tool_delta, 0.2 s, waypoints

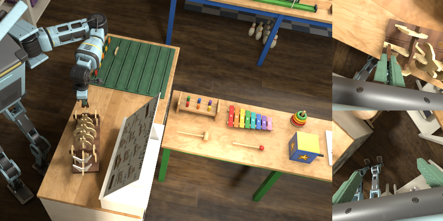R -614 1194 479, 0 100 0, -64 0 -77, 110. L -276 1393 1030, 0 100 1, 9 1 -100, 5. Base. Camera 1567, 8 81 58, 100 -9 0

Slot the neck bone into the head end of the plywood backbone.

R500500500 L505499507500500500495 B500500500
